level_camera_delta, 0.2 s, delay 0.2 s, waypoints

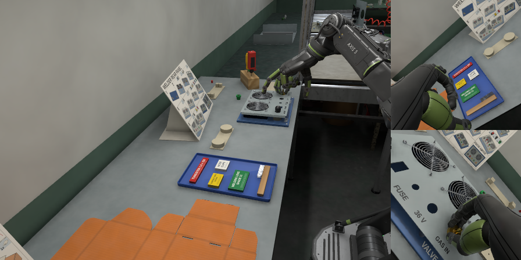R 438 623 1549, -3 100 0, -100 -3 -1, 9, tips 16 35 123, 23 56 124, 5 63 125, -10 40 59, -21 40 54. L 277 360 887, 1 100 0, 93 -1 -37, 61, tips 14 -6 125, 19 -31 88, 4 -132 119, -9 -33 67, -19 -34 62. Base. Camera 690, -3 47 88, 100 7 0

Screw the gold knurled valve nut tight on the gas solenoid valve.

R500499503500517500491t505540477i497482492m500478488r500501498l500501498 L500500501500500500501t500499500i500500501r500500500l500500500 B500500500
